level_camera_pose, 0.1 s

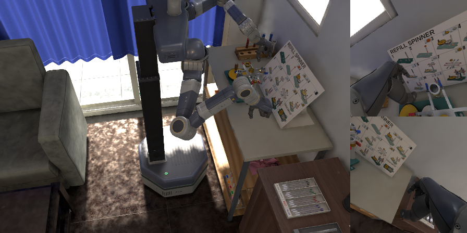R 363 1027 903, 0 100 0, 99 0 17, 33, tips 15 14 124, 15 79 125, 7 44 74, -10 40 66, -22 40 60. L 474 1041 1334, 7 99 -12, -92 2 -38, 29, tips 15 -16 124, 15 -78 126, 6 -43 74, -10 -40 66, -21 -39 59. Base. Camera 2069, -1 75 66, 100 2 0
R591757476500600500599500517033t500500500i500500500m500500500r500500500l500500500 L619760584507599488408502462029t500500500i500500500m500500500r500500500l500500500 B500500500

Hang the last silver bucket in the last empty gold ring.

Ri500499500r500500499 L623763592511598486415502448029i500499500m501500500l500500499
